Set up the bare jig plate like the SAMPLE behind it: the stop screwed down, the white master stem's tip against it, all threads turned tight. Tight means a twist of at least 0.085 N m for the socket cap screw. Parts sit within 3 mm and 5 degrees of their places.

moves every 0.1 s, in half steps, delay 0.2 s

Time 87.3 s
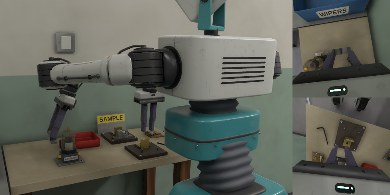C510 R504591562495600505419499442029e579534578 L407592540466593484456499590048e429524476

R571466577513500507500 L587460536500538500500
R572470575512500509500 L589460532500538500500
R572474575512500509500 L593464524500536500500e511482520
R572476575513500507500 L597466520500536500500e513480523
R571478577513500507500 L597470513500536500500e514482524
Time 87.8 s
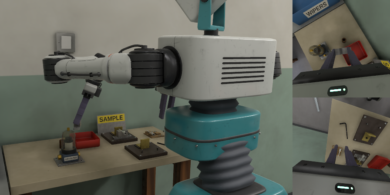C510 R524581583486598517418499442029e606529582 L431581551463593497491500600048e432520482

R571484574512500509500 L599472509499538498500e513482523
R561492564511500507500 L600478500499538498500e515472522
R550500550509500505500e558492477 L600480495500538500500e516468523
R530510532508500504500 L603490488500538500500e519482524
R515514516 L600496482499536498500e517494522
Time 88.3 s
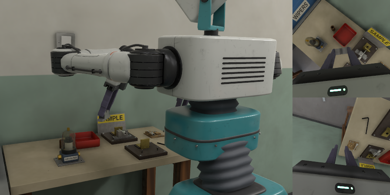C510 R543576603479594528419499442029e631525577 L458573554464593510527500596048e436514488

R506506508 L598500476499536498500
L596510470500538500500
L591526466500538500500
L584540464500536500500
L571552467499534498500
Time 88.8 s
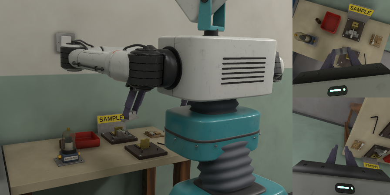C510 R547578608477592532419500442029e636526574 L486573549470593523560500580048e441512495

L555560472499532498500
L537566479499530498500
L523566487500528500500
L511550494500520500500
L503530498500510500500
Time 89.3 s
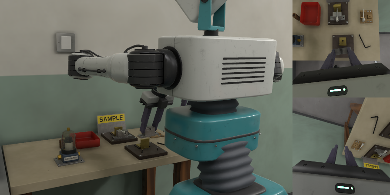C510 R547578608477592532419500442029e636526574 L503588541479593531582500557048e445520499

L500514500500504500500
L500506500
hold
hold
hold
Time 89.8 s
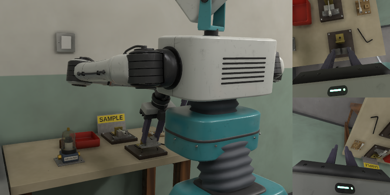C510 R547578608477592532419500442029e636526574 L505597540482593533588500548048e445525498

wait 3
L500502500
L501504502
L501508502
L500508500
L500508500
L500508500
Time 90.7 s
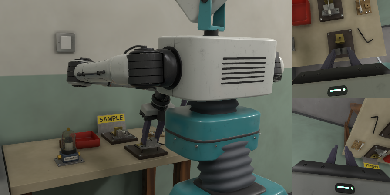C510 R547578608477592532419500442029e636526575 L505598540482593533588500548048e445526498

L500510500
L500510500
L500508500
L500508500
L500506500
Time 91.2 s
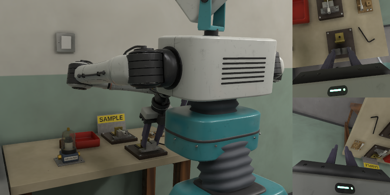C510 R547578608477592532419500442029e636526574 L505601540482593533588500548048e445527498

Le501496502
L500500500
hold
hold
L500498500
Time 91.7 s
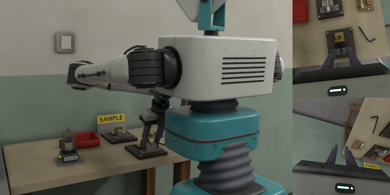C510 R547578608477592532419500442029e636526574 L505603540482593533588500548048e445528498

hold
hold
hold
L500500500500500500515
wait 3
R496502498 L500496500
R483506495500502500500 L500484500
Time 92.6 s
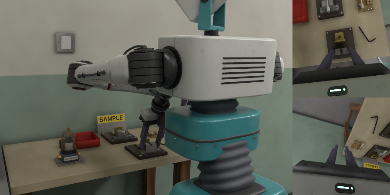C510 R547578608477592532419500442029e636526574 L505603540482593533588500548063e445528498

R467512490 L497472500
R446520484500504500500 L489462499
R427528479500506500500 L474452500
R413536474500508500500 L452442500
R408542471499508498500 L430436502501500502500
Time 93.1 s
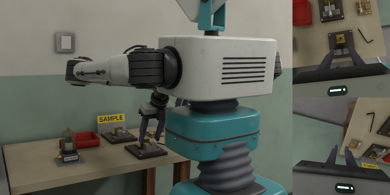C510 R538582605478592532417500444029e629528577 L503595540482593533588500548063e444524497

R409546472499508498500 L417434502
R417548476500506500500 L412436501
R434548481500506503500 L409442501e457460419
R456544486 L407446502
R477532493501502502500 L406450500501498502500
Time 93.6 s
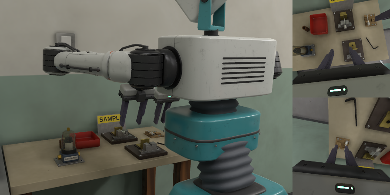C510 R514594598482593532413500450029e603536581 L482578540482592534588500548063e431514481

R490520497500502500500 L412460501
R497510500 L427474501
R500504500 L447488501
L467502500
L483508501
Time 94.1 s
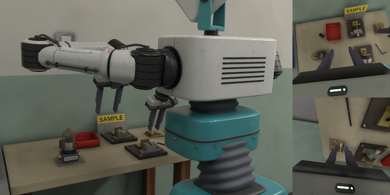C510 R509601596482593533412500452029e597541579 L459567541482592534587500548063e424509461

L493506501
hold
hold
R500508500
R500516500
R500526500
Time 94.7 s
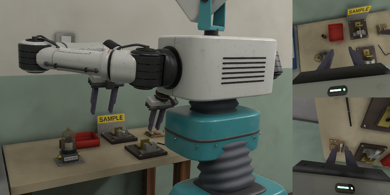C510 R509601596482593533412500452029e597541579 L456568541481592534587500549063e423510458

R500530500
R500526500502500499500
R500516500
hold
R500502500
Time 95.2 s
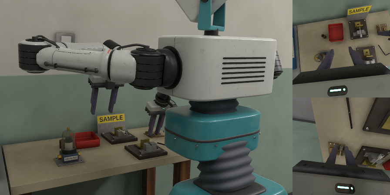C510 R510607596482593533412500452029e597543578 L456568541481592534587500549063e423510458

R500500500500500500480
hold
hold
hold
hold
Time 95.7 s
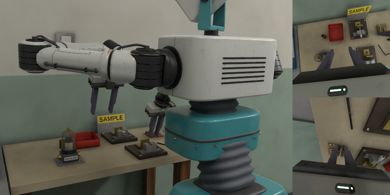C510 R510608596482593533412501452013e597544578 L456568541481592534587500549063e423510458

hold
R500488500500500500497
R499474498
R500464490e501480507
R501458476
R500456452
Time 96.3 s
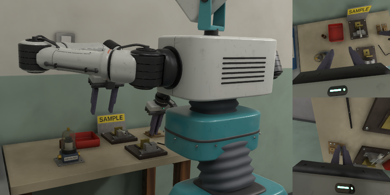C510 R509605596482593533412501452011e596543578 L456568541481592534587500549063e423510458

R499458427
R499464409
R499472399
R499482396
R498490394498500501500e454496493
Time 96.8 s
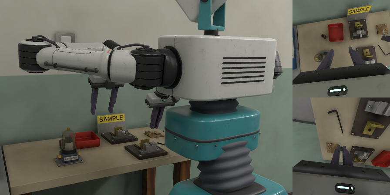C510 R509594580482593533412500452011e593539579 L456568541481592534587500549063e423510458

R498494392e445470498
R500498393e433452496
R499508396e426460487 L500500500
R500514403e427472479
R500518423e441486477
